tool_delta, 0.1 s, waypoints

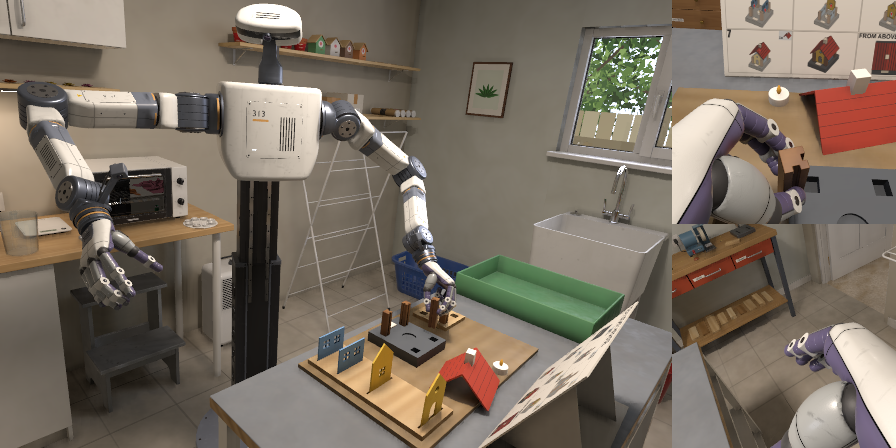R -319 345 728, 76 64 -3, -4 0 -100, 96, tips 15 -12 123, 21 106 124, 4 106 125, -13 107 122, -28 104 102. L 317 564 1121, -26 80 -55, -90 0 43, 16, tips 15 -31 124, 24 -61 125, 6 -63 125, -10 -42 56, -22 -41 51. Base. Camera 1515, 2 29 96, 100 -7 0

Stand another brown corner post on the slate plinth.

R499500500500501501500t500500500i500500500m500500500r500500500 L521488515482500523486t501492498i499505498m500503499r500501501l501501501 B500500500
